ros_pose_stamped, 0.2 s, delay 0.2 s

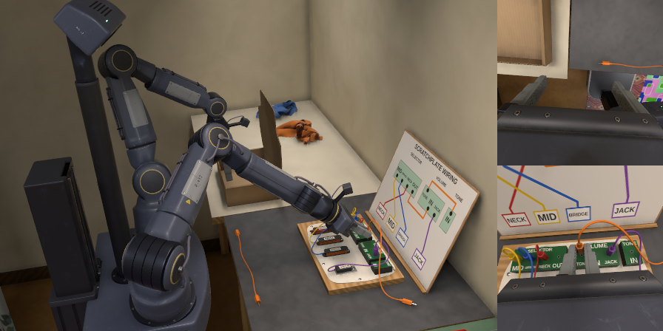R 643 50 88, 77 1 -64, 1 -100 0, 12. L 288 360 198, 8 0 -100, 0 -100 0, 110. Base. Camera 160 -1200 975, 11 89 -44, 98 -17 -8
right_pose: {position: {x: 0.6428, y: 0.0498, z: 0.0876}, orientation: {x: -0.904, y: -0.002, z: -0.427, w: 0.004}}
right_gripper: {position: 0.0124}
left_pose: {position: {x: 0.2885, y: 0.3599, z: 0.1983}, orientation: {x: 0.999, y: -0.001, z: 0.042, w: 0.001}}
left_gripper: {position: 0.1100}
base: {forward: 0.0000, left: 0.0000, turn_left: 0.000}

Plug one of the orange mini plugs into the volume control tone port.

right_pose: {position: {x: 0.6438, y: 0.0490, z: 0.0819}, orientation: {x: -0.903, y: 0.001, z: -0.430, w: 0.000}}
right_gripper: {position: 0.0002}
base: {forward: 0.0001, left: -0.0002, turn_left: 0.000}
